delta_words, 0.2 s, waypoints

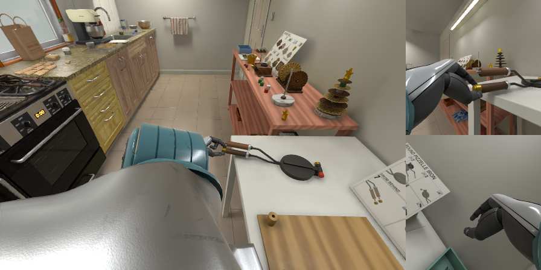R 578 253 -225, 46 87 20, 80 -50 34, 12, tips 15 28 124, 15 67 126, 6 44 74. L 89 518 543, 88 47 9, -23 59 -77, 6, tips 16 -32 124, 15 -61 125, 7 -45 63. Base. Head 80 39. Camera 543, 0 62 78, 100 0 0

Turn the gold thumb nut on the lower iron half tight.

R right 0 open 1t500500501i501500500m500500500 L near 1 tipaway 9 cw 1 tipright 3 close 6t505463482i508538479m500500500 B500500500 E500500
